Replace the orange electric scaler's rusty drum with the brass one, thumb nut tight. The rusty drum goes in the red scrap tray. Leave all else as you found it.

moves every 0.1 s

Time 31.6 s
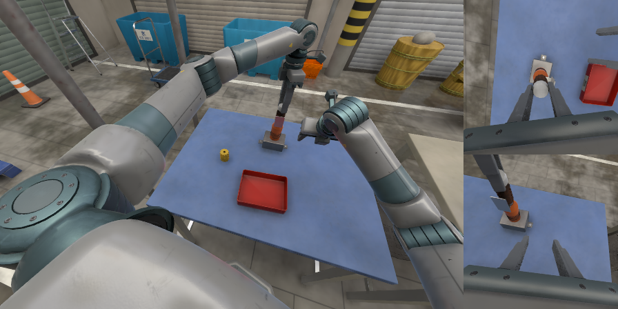C550 R577613366513583554597500476057e613599271 L556603402500600500507500400036e479552369

hold
hold
L499498499501500500516
hold
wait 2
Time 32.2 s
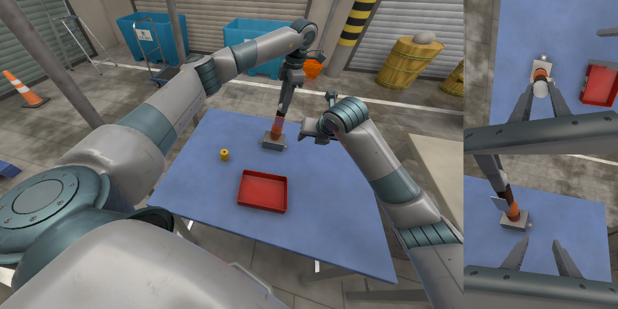C550 R577613366513583554597500476057e613599271 L556603402500600500508500400045e479552369

hold
hold
L501499498500504500500
L501499498500523500500
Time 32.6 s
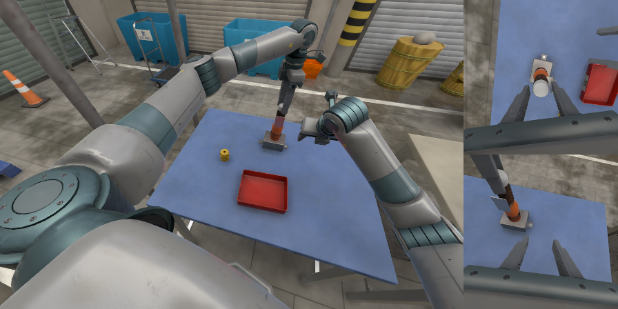C550 R577613366513583554597500476057e613599271 L556603402500600500504500400052e479552369

L501499498500545500500
L500499498500560500500
L500499498500566500500
L499499499500567500500
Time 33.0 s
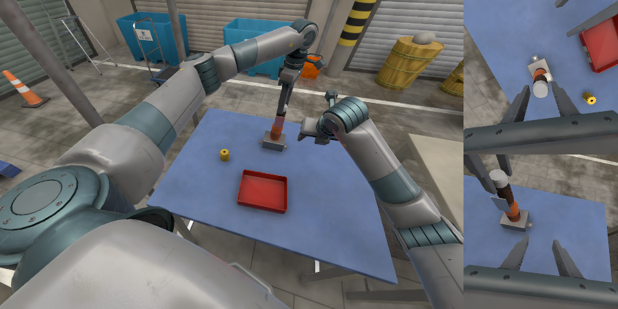C550 R577613366513583554597500476057e613599271 L556603402500600500438500421052e479551369

L500499499500568500500
L500499499500567500500
L500499498500567500500
L500498498500567500500
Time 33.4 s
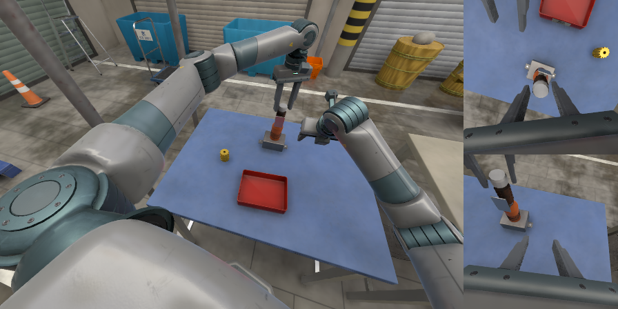C550 R577613366513583554597500476057e613599271 L556603402500600500400500491052e479550370

L499498499501568499500
L499498499500568499500
L499499499500568500500
L500499498500568500500
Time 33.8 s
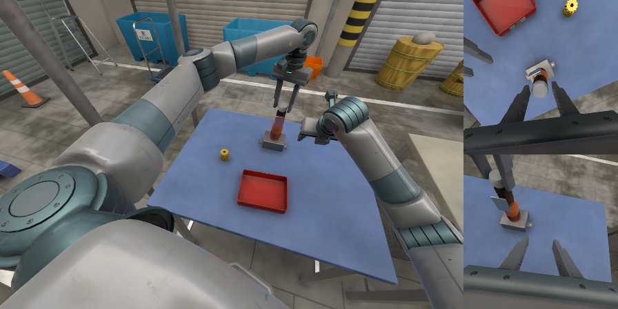C550 R577613366513583554597500476057e613599271 L556603402500600500426500567052e478548370

L501499498500568500500
L500499498500567500500
L500499499500567500500
L500499499500567500500
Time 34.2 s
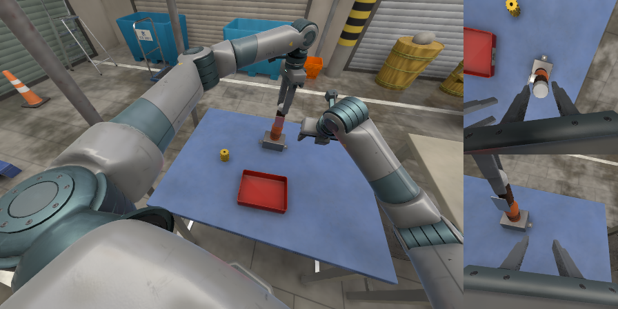C550 R577613366513583554597500476057e613599271 L556603402500600500499500600052e478547370

L500498499500568500500
L500498498500568500500
L500498498500568500500
L500499498500567500500
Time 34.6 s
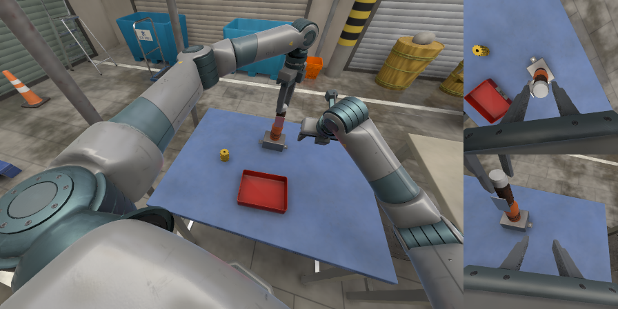C550 R577613366513583554597500476057e613599271 L556603402500600500573500569052e478546370

L500499499500567500500
L500499499500567500500
L499499499500568500500
L499499498500568500500
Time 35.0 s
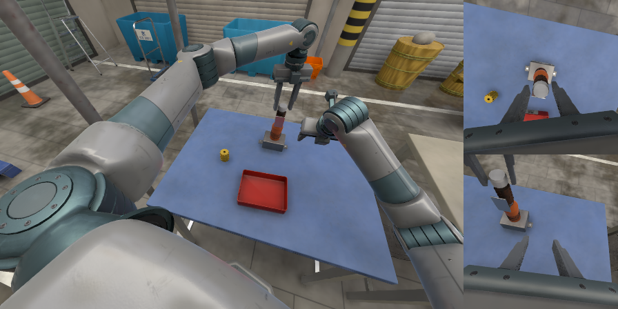C550 R577613366513583554597500476057e613599271 L556603402500600500600500494052e478546370

L500499498500568500500
L500499498500567500500
L500499498500564500500
L500499498500545500500
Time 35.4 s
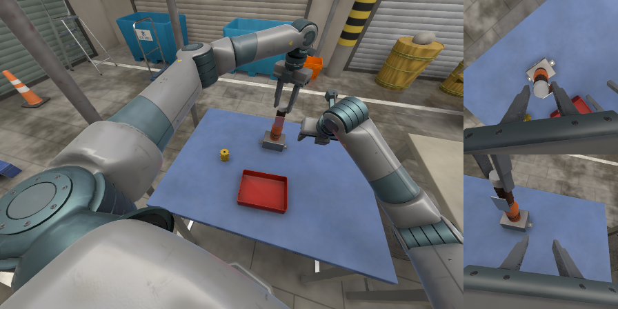C550 R577613366513583554597500476057e613599271 L556603402500600500566500424052e478545370

hold
hold
L500498499500501500460
L500498499500500500460
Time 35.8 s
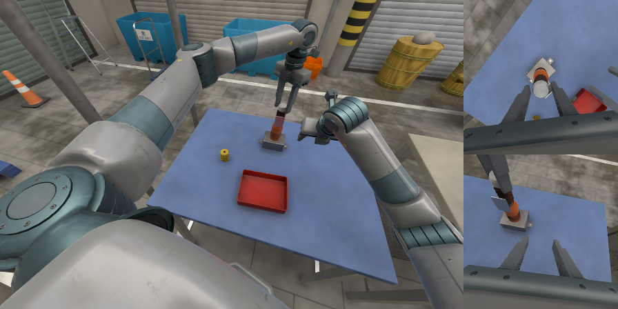C550 R577613366513583554597500476057e613599271 L556603402500600500556500417037e478545370

L500498499500500500460
L500499499501500500490
L500499499501500500490
L500499499500500500490
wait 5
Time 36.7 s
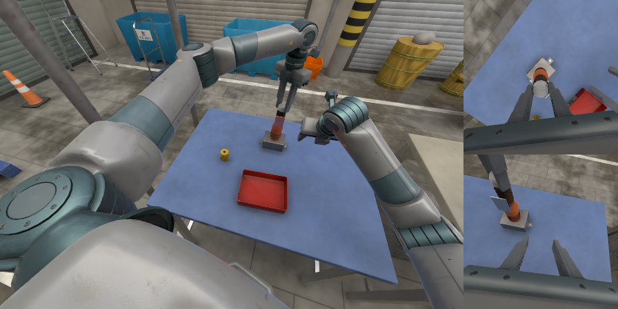C550 R577613366513583554597500476057e613599272 L556603402500600500556500417036e478545370

L500498499501477500500
L500498499501454500500
L500497499500438500500
L500497499500434500500
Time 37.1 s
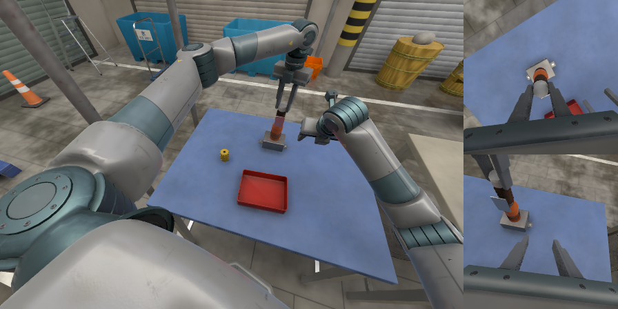C550 R577613366513583554597500476057e613599272 L556603402500600500585500448036e478545370

L500497499500433500500
L499496499500432500500
L499496499500432500500
L499496499500432500500
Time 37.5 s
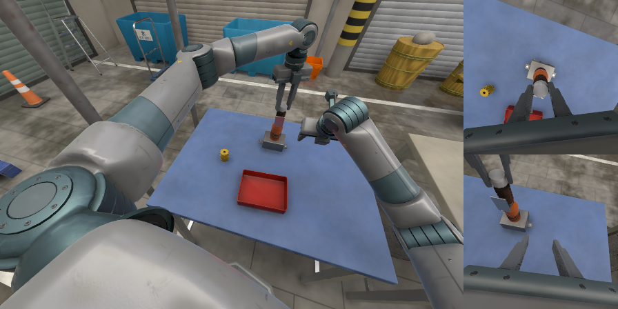C550 R577613366513583554597500476057e613599271 L556603402500600500596500527036e478546370

L499496499500432500500
L499496499500432500500
L499496499500432500500
L499496499500432500500
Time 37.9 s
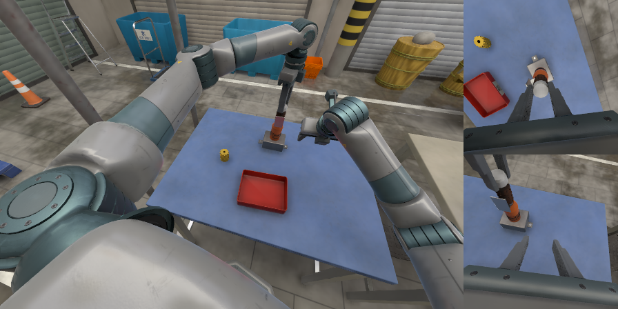C550 R577613366513583554597500476057e613599271 L556603402500600500546500589036e478546370

L499496499500432500500
L499496499500432500500
L499496499500432500500e506506499
L499496499500432500500
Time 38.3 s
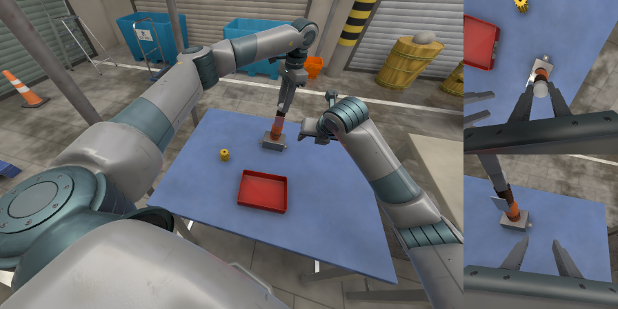C550 R577613366513583554597500476057e613599271 L556603402500600500466500594036e478547370

L499496499500432500500
L499496498500433500500
L499496498500433500500
L499496498500432500500
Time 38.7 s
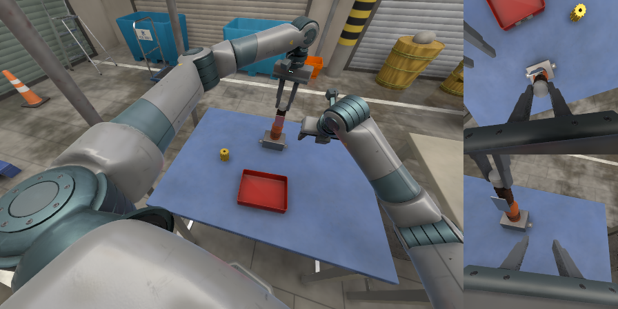C550 R573617370513583555597500477057e609604276 L551607406500600500408500539036e474553372

L499496498500432500500
L499496498500432500500
L499496498500432500500
L499496498500432500500
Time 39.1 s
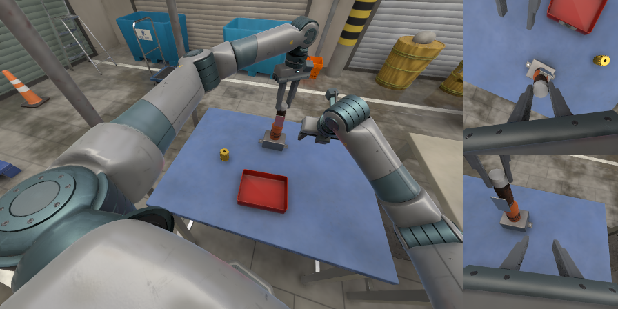C550 R572617370513583554597500477057e609604276 L551607406500600500409500458036e474554372

L499496498500433500500
L500496498500433500500
L500496499500432500500
L500496499500436500500
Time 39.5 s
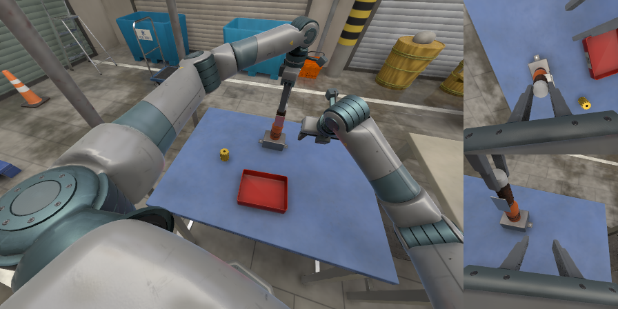C550 R572617370513583555597500477057e609604276 L551607406500600500469500405036e474555372

L500496499500455500500
L500496499500477500500
hold
hold
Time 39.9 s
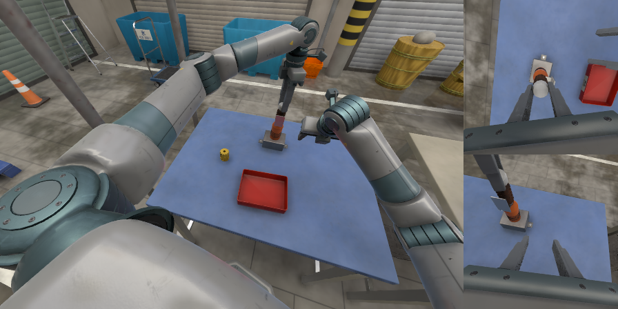C550 R573617370513583555597500477057e609604276 L551607406500600500508500400036e475556372

hold
L500496499501500500516
hold
hold
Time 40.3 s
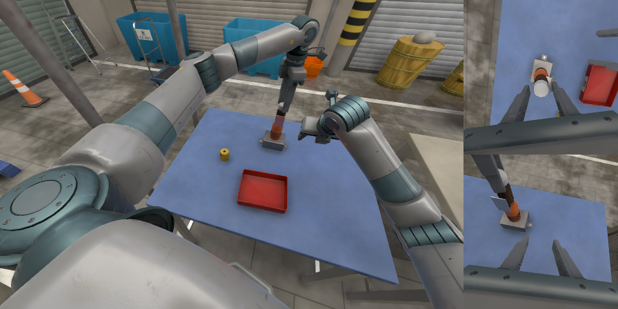C550 R573617370513583555597500477057e609604276 L551606406500600500509500400052e475555372

hold
L500501498499504500500
L500500498500523500500
L499499498500544500500
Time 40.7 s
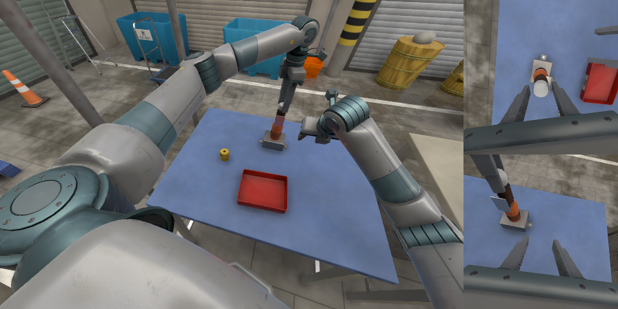C550 R573617370513583554597500477057e609604276 L551606406500600500501500400052e475556372

L499499498500560500500
L500499498500565500500
L500499499500567500500
L500499499500567500500
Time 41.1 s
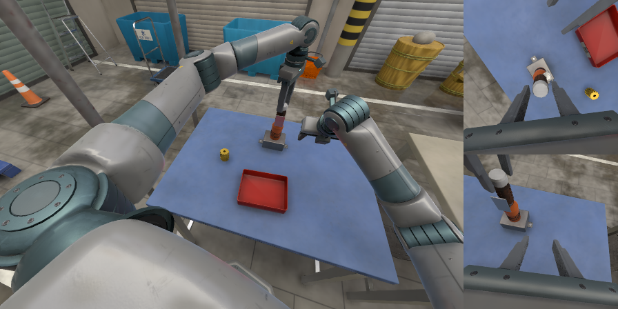C550 R573617370513583555597500477057e609604276 L551606406500600500432500427052e474554372

L500499499500567500500
L500499499500567500500
L500499498500567500500
L500499498500567499500
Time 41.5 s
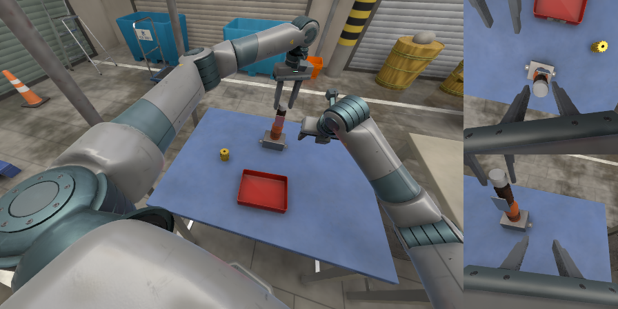C550 R573617370513583555597500477057e609604276 L551607406499600500400499499052e474553372

L500499498500567499500
L499499499500567500500
L499499499501567500500
L500499499500567500500
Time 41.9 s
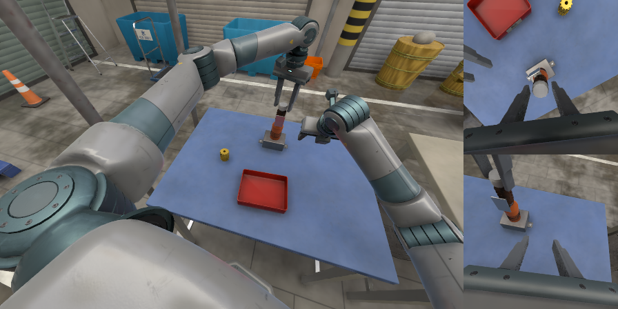C550 R573617370513583555597500477057e609604276 L551607406500600500431500572052e474552373

L500499498500567500500
L500499498500566500500
L500499498500566500500
L500499499500563500500
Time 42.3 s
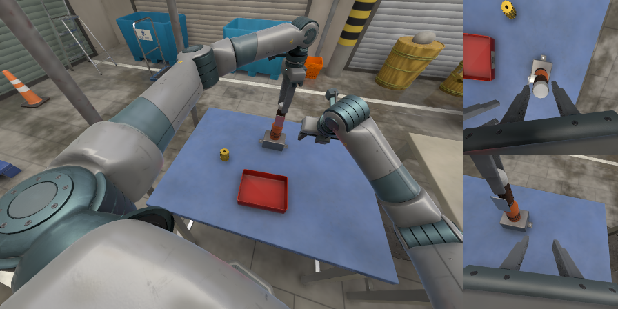C550 R573617370513583555597500477057e609604276 L551607406500600500505500600052e474551373

L500499499500545500500
hold
hold
L500499498500501500460
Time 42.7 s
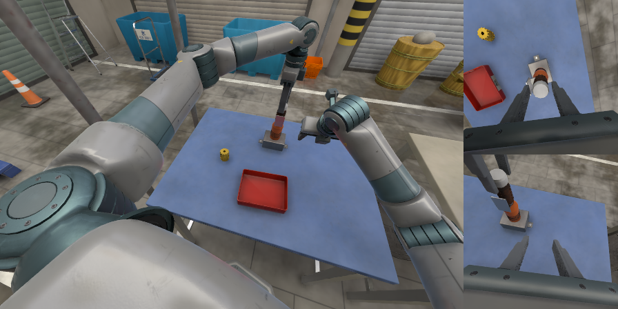C550 R573617370513583555597500477057e609604276 L551607406500600500543500590052e474551373

L500499498500500500460
L500499498500500500460
hold
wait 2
L500498499500477500500
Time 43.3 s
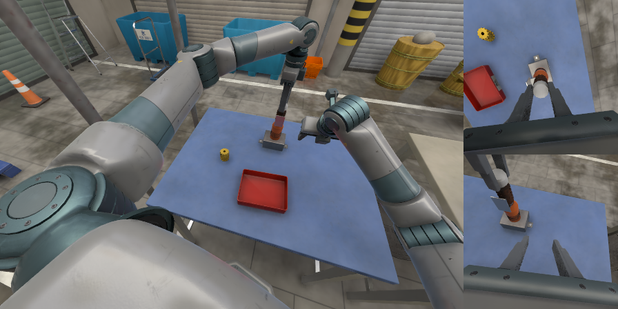C550 R573617370513583555597500477057e609604276 L551607406500600500543500590036e474551373

L500498499500455500500
L500498499500439500500
L500497499500434500500
L500497499500433500500
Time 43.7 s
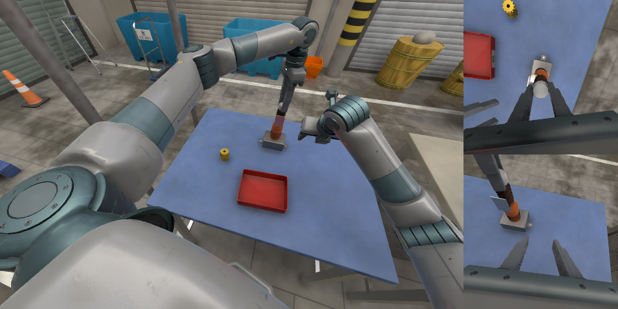C550 R573617370513583555597500477057e609604276 L551607406500600500482500598036e474552373

L500497499500433500500
L500497499500433500500
L500497499500433500500
L500496499500433500500
